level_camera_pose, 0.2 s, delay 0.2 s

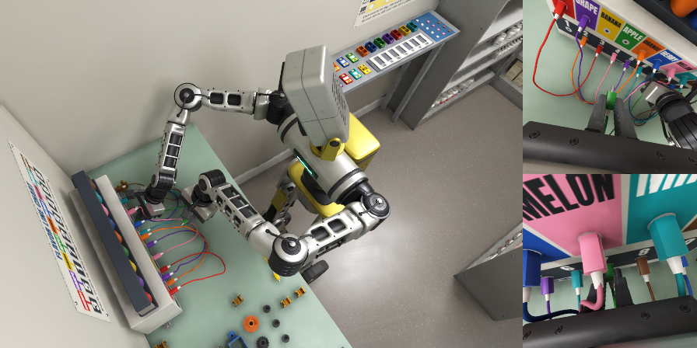R -380 1214 471, -50 80 -34, -56 0 83, 14. L -181 1054 411, -42 89 -18, -69 -18 71, 14. Base. Camera 1277, 4 88 48, 100 -5 0
R405804368450580466444500583014 L455763353458589482431482571014 B500500500

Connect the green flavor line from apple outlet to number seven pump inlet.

R405804368452581467444500583025 L455763353458589482431482570000
